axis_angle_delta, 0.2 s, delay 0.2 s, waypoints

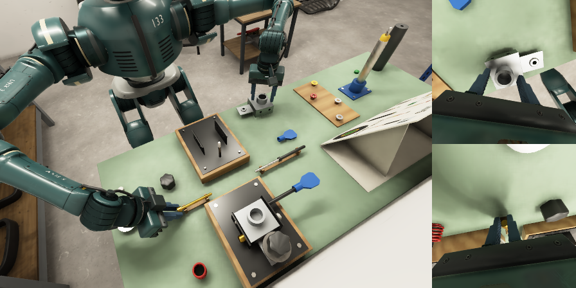R 533 -112 25, 0 58 -82, -100 0 0, 15. L 305 331 58, 0 -1 -100, -64 -77 0, 58. Base. Camera 782 -88 606, -55 25 -80, 47 88 -5

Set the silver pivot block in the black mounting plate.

right position: 0.0 0.0 0.0; rotation: -0.43 -0.35 0.83 0.6; gripper: 0.8
left position: 0.0 0.0 -0.8; rotation: -0.16 0.19 0.97 0.6; gripper: 2.9
base: 0.0 0.0 0.0
